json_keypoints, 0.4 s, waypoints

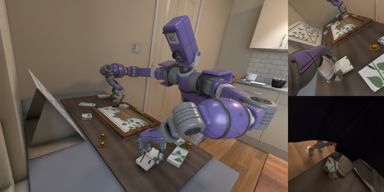R 447 -314 43, 0 0 -100, -56 83 0, 56, tips 15 11 124, 24 82 125, 6 83 125, -10 40 66. L 570 293 39, 0 0 -100, -28 96 0, 45, tips 15 -16 125, 24 -76 125, 6 -76 125, -10 -41 59. Base. Camera 838 597 383, -54 -79 -30, -84 54 11
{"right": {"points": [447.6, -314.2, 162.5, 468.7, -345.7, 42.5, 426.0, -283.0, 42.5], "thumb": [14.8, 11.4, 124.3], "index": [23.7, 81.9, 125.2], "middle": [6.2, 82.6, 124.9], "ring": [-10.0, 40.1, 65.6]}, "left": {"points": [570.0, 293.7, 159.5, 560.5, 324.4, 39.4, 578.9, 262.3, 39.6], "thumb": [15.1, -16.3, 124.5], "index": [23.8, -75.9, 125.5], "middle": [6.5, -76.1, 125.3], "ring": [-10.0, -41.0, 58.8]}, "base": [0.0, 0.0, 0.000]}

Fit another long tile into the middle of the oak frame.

{"right": {"points": [447.6, -314.3, 162.5, 468.8, -345.9, 42.5, 425.9, -283.0, 42.5], "thumb": [14.9, 11.2, 124.3], "index": [23.7, 81.5, 125.2], "ring": [-10.0, 40.5, 64.9]}, "left": {"points": [569.9, 293.6, 172.9, 562.4, 317.4, 52.9, 576.6, 269.3, 53.0], "thumb": [15.9, -28.0, 122.9], "index": [22.8, -70.1, 125.1], "middle": [6.3, -71.1, 124.2], "ring": [-10.0, -42.6, 55.8]}, "base": [-0.2, 0.1, 0.000]}
